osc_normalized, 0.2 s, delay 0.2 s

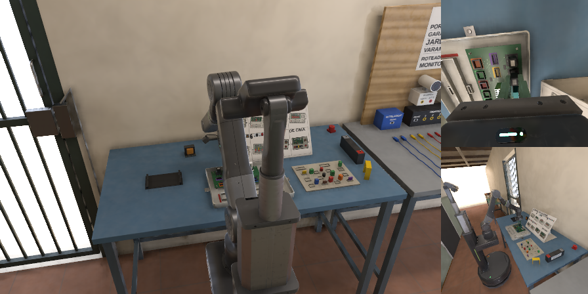R 544 -18 877, 0 0 -100, 100 0 0, 15. Base. Camera -721 185 1771, 84 -12 -53, -16 -99 -3

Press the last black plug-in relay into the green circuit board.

[-0.003, 0.000, -0.043, 0.000, 0.000, 0.000, 1.00, 0.000, 0.000, 0.000]
